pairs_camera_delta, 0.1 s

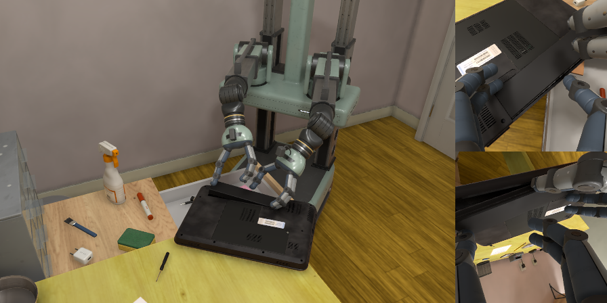R 40 73 1112, 12 97 -22, 94 -18 -30, 72, tips 0 -85 141, 12 4 145, -12 4 145. L 105 120 1116, -63 77 0, -54 -44 71, 83, tips 0 52 145, 12 -51 147, -12 -46 147. Camera 1000, 1 -84 -55

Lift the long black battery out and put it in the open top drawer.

R: position x=+6 y=+2 z=-1 rotation rx=-0.2 ry=+0.0 rz=-1.0 grip=-15 thumb thumb_x=+0 thumb_y=+15 thumb_z=+7 index index_x=+0 index_y=+0 index_z=+0 middle middle_x=+0 middle_y=+1 middle_z=+0 | L: position x=-12 y=+7 z=+6 rotation rx=-0.1 ry=-1.8 rz=-1.8 grip=-15 thumb thumb_x=+0 thumb_y=+1 thumb_z=+0 index index_x=+0 index_y=+0 index_z=+0 middle middle_x=+0 middle_y=+19 middle_z=+0
